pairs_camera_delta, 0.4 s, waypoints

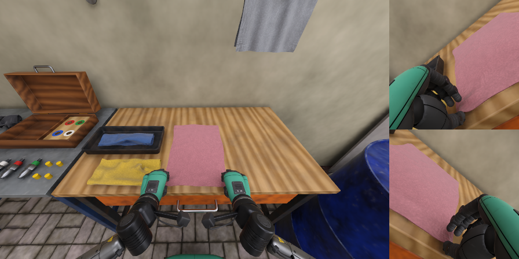R 119 211 501, 1 42 91, -1 -91 42, 15, tips 15 32 124, 21 61 125, 4 62 125, -13 62 121, -27 64 109. L -112 207 497, 0 43 90, 1 90 -43, 15, tips 15 -32 125, 21 -62 125, 4 -62 126, -13 -62 122, -28 -63 110. Base. Head 0 34. Camera 1311, 0 -75 -66

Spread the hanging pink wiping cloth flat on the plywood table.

R: position x=+1 y=-5 z=-12 rotation rx=-0.1 ry=+0.0 rz=+0.0 grip=+14 thumb thumb_x=+0 thumb_y=-7 thumb_z=+0 index index_x=+0 index_y=+7 index_z=+0 middle middle_x=+0 middle_y=+7 middle_z=+0 ring ring_x=+0 ring_y=+8 ring_z=+0 little little_x=+0 little_y=+7 little_z=+0 | L: position x=+0 y=-5 z=-12 grip=+13 thumb thumb_x=+0 thumb_y=+6 thumb_z=+0 index index_x=+0 index_y=-6 index_z=+1 middle middle_x=+0 middle_y=-6 middle_z=+0 ring ring_x=+0 ring_y=-7 ring_z=+0 little little_x=+0 little_y=-7 little_z=+0 | base forward=+0 left=+0 turn_left=+0.0
